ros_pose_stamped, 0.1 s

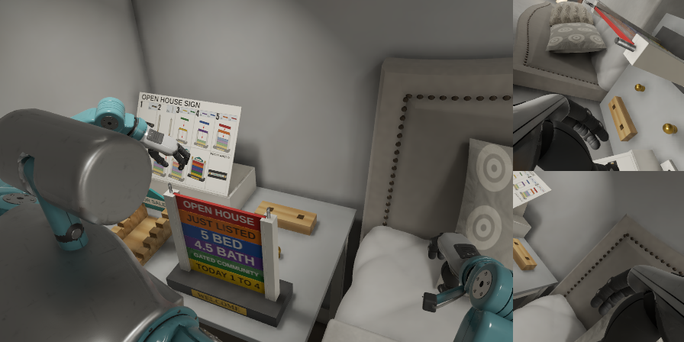R 536 -404 1037, 32 19 -93, 79 48 37, 49, tips 15 15 124, 24 78 125, 7 78 126. L 501 311 1034, 37 22 -90, -51 86 1, 30, tips 15 -24 125, 24 -69 125, 6 -70 126. Base. Camera -51 -478 1613, 63 55 -55, 63 -78 -6
right_pose: {position: {x: 0.5365, y: -0.4042, z: 1.0366}, orientation: {x: 0.483, y: 0.855, z: 0.166, w: 0.093}}
right_gripper: {position: 0.0486}
right_thumb: {thumb_x: 0.0147, thumb_y: 0.0147, thumb_z: 0.1242}
right_index: {index_x: 0.0235, index_y: 0.0781, index_z: 0.1255}
right_middle: {middle_x: 0.0067, middle_y: 0.0784, middle_z: 0.1257}
left_pose: {position: {x: 0.5009, y: 0.3114, z: 1.0341}, orientation: {x: -0.256, y: 0.941, z: 0.062, w: 0.211}}
left_gripper: {position: 0.0300}
left_thumb: {thumb_x: 0.0150, thumb_y: -0.0244, thumb_z: 0.1245}
left_index: {index_x: 0.0237, index_y: -0.0692, index_z: 0.1252}
left_middle: {middle_x: 0.0063, middle_y: -0.0696, middle_z: 0.1255}
base: {forward: 0.0000, left: 0.0000, turn_left: 0.000}

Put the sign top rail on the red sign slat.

right_pose: {position: {x: 0.5368, y: -0.4041, z: 1.0363}, orientation: {x: 0.483, y: 0.855, z: 0.166, w: 0.093}}
right_gripper: {position: 0.0489}
right_index: {index_x: 0.0233, index_y: 0.0785, index_z: 0.1254}
right_middle: {middle_x: 0.0067, middle_y: 0.0785, middle_z: 0.1256}
left_pose: {position: {x: 0.5238, y: 0.3232, z: 0.9833}, orientation: {x: -0.224, y: 0.948, z: 0.068, w: 0.217}}
left_gripper: {position: 0.0302}
left_thumb: {thumb_x: 0.0152, thumb_y: -0.0239, thumb_z: 0.1245}
left_index: {index_x: 0.0237, index_y: -0.0696, index_z: 0.1252}
base: {forward: 0.0000, left: 0.0001, turn_left: 0.000}
